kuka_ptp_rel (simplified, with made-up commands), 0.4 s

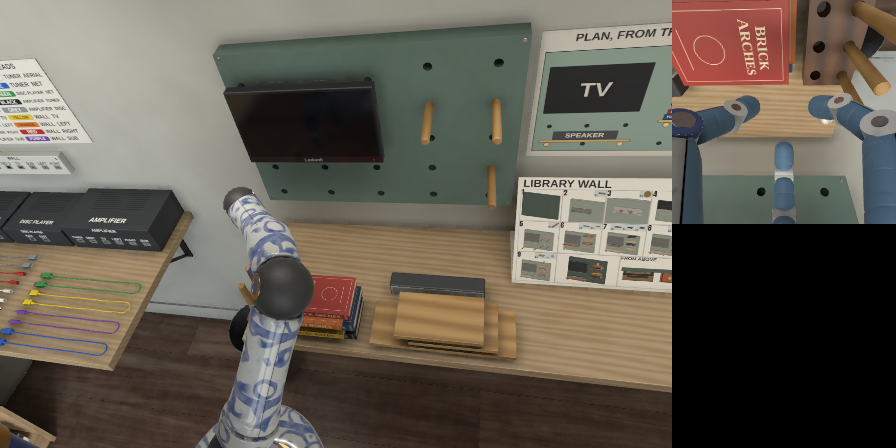R joints 38 37 69 99 -45 63 -14, 548 84 260, 19 -1 -98, 51 86 9, 46, tips 0 -31 146, 27 16 147, -27 16 146. Torso joints 485. Base. Camera -135 -381 1186, 63 27 -73, 20 -96 -18

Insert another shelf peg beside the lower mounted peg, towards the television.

PTP_REL {A1 -15.90, A2 7.40, A3 -4.52, A4 -8.95, A5 2.52, A6 8.86, A7 5.76}
GRIP(46.4)
SET_torso({t1 -0.9})
